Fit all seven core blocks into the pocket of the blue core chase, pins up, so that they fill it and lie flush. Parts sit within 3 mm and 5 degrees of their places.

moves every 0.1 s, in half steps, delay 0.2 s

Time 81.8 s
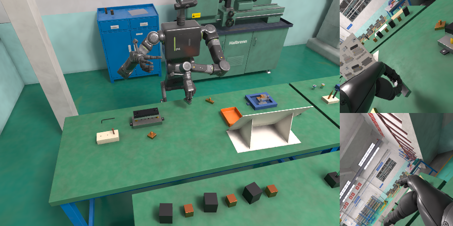C540 R481651539592486463461489409096t515488623i521606624m504606625r487607622l472604602e415716625 L534744576500600500472500596004t515464624i524447625m506443626r491460559l480462554e603713625

L627496542501512498500e623482571
L627498533501512498500e620476580
L628498524501512498500e615468589
L630496518500512500500e607460598
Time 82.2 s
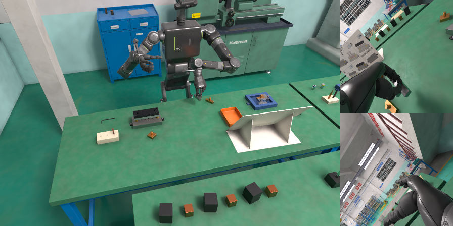C540 R481651539592487463461489408096t515488623i521606624m504606625r487607622l472604602e415716625 L556743584501600499479501598004t515464624i524447625m506443626r491460559l480462554e627710638

L629494511498512499500e598454604
L631496508498512499500e585444606
L631498505500512500500e571442602
L631496500500512500500e557440595
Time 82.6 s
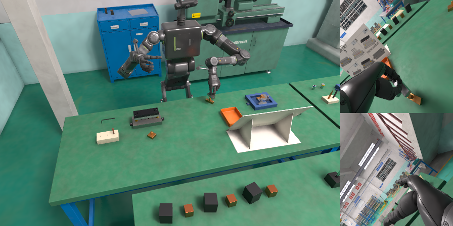C540 R481651539592487463461489409096t515488623i521606624m504606625r487607622l472604602e415716625 L581743587501600499488502599004t515464624i524447625m506443626r491460559l480462554e647701658

L630496498498512499500e544444590
L630494495498512499500e532446578
L631496493498512499500
L629496492498512499500
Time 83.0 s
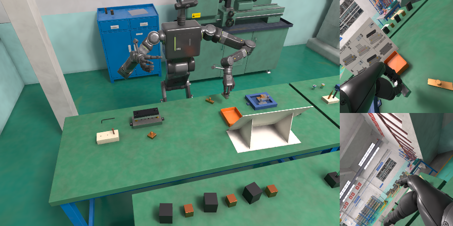C540 R481651539592487463461489409096t515488623i521606624m504606625r487607622l472604602e415716625 L607743586502600498496502600004t515464624i524447625m506443626r491460559l480462554e656690675

L630496490498512499500
L628496489498512499500
L626494490498512499500
L618496490498510499500
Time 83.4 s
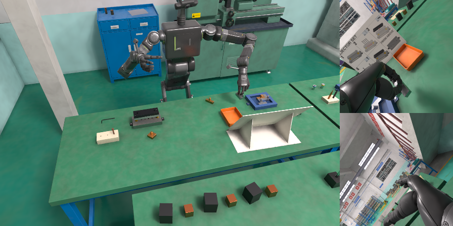C540 R481651539592487463461489409096t515488623i521606624m504606625r487607622l472604602e415716625 L633743584502600498505502600004t515464624i524447625m506443626r491460559l480462554e659684684

L599502492498508499500
L573512495498508499500
L545526499
L521536501
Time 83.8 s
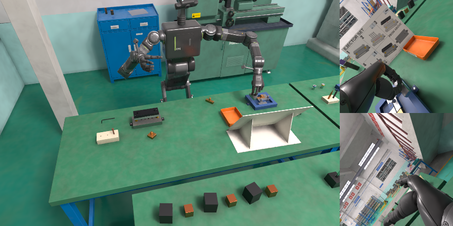C540 R482651539592487463461489409096t515488623i521606624m504606625r487607622l472604602e415716625 L655744582502600497511503599004t515464624i524447625m506443626r491460559l480462554e659684684

L504534500
L500524500
L497510501
hold
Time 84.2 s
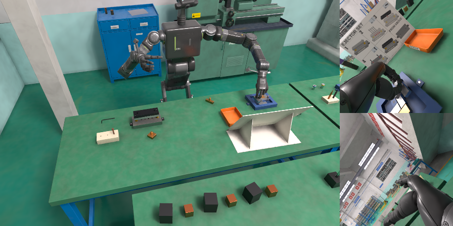C540 R482651539592487463461489409096t515488623i521606624m504606625r487607622l472604602e415716625 L660751582502600497513503599004t515464624i524447625m506443626r491460559l480462554e658686683

hold
hold
hold
hold
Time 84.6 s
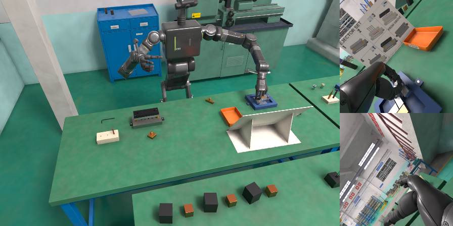C540 R482651539592487463461489409096t515488623i521606624m504606625r487607622l472604602e415716625 L659752582502600497513503599004t515464624i524447625m506443626r491460559l480462554e658686683

L497494501
hold
hold
L497494501
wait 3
L499498502498502499500
L498500503
L498502503498502499500
L496502502
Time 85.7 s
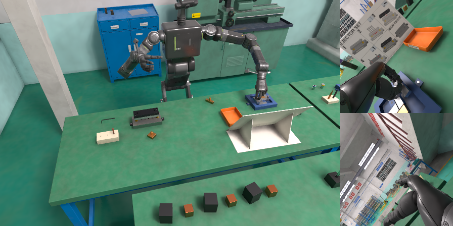C540 R482651539592487463461489409096t515488623i521606624m504606625r487607622l472604602e415716625 L659752582502600496513504599004t515464624i524447625m506443626r491460559l480462554e658686683

L497504501
L497506501
L500508500
L497510501
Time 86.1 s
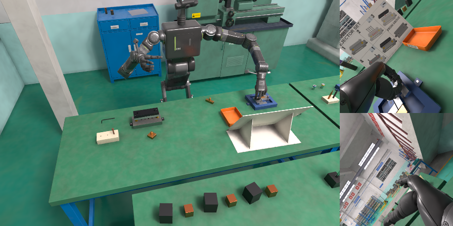C540 R482651539592487463461489409096t515488623i521606624m504606625r487607622l472604602e415716625 L659753582502600495514504599004t515464624i524447625m506443626r491460559l480462554e658687683

L497496501
hold
Ll499500500
hold
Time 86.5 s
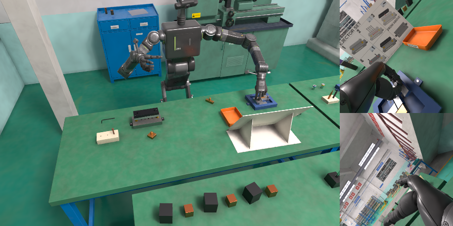C540 R481651539592487463461489409096t515488623i521606624m504606625r487607622l472604602e415716625 L659753582502600495514504599003t515464624i524448625m505443626r491460559l480462554e658687683

hold
hold
L499490502
L499484502
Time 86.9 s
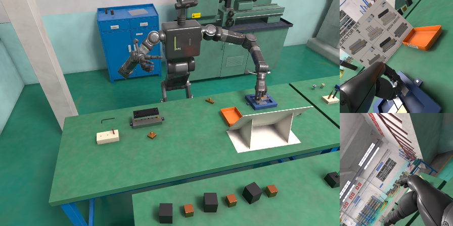C540 R481651539592487463461489409096t515488623i521606624m504606625r487607622l472604602e415716625 L659753582502600495514504599003t515464624i524448625m505443626r490460559l478462554e658687683

L500484500
hold
L497494501
hold
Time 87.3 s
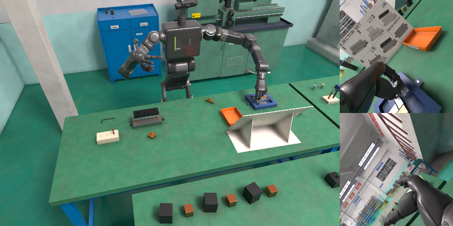C540 R482651539592487463461489409096t515488623i521606624m504606625r487607622l472604602e415716625 L659752582502600495514504599003t515464624i524448625m506443626r490460559l478462554e658686683

hold
L498496503500502496500
L496500502500504488500
L496502502498504487500
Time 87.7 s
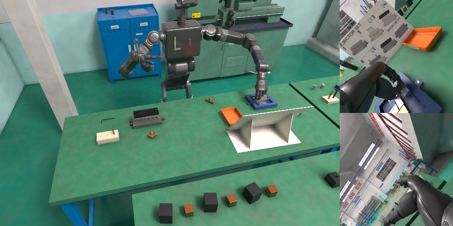C540 R482651539592487463461489409096t515488623i521606624m504606625r487607622l472604602e415716625 L659752582503600495514504599003t515464624i524448625m506443626r490460559l478462554e658686683

L496502502
L499500502
L499500502
hold
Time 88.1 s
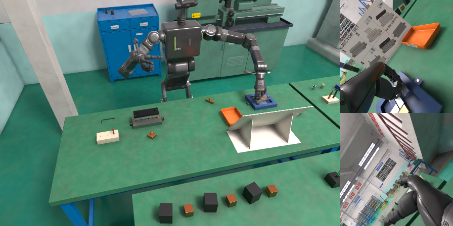C540 R481651539592487463461489409096t515488623i521606624m504606625r487607622l472604602e415716625 L659753582508600495516504599003t515464624i524448625m506443626r490460559l478462554e658686683

L498498503
hold
L496496502
hold
